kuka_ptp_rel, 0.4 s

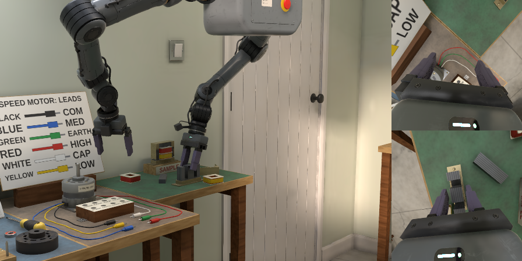R joints 54 27 -112 87 -32 -18 -131, 335 -56 63, 0 33 -94, 100 -1 0, 42. L joints 28 69 -70 111 -39 -19 -130, 341 285 168, 17 -30 -94, -87 -49 0, 94. Torso joints 658. Base. Camera -1145 1439 507, 69 -71 -14, -72 -69 0

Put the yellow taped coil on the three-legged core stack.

R: PTP_REL {A1 0.17, A2 11.38, A3 -0.85, A4 13.40, A5 1.81, A6 -6.74, A7 2.64}
R: GRIP(80.8)
L: PTP_REL {A1 0.19, A2 -0.04, A3 0.05, A4 0.03, A5 -0.43, A6 -0.10, A7 0.22}
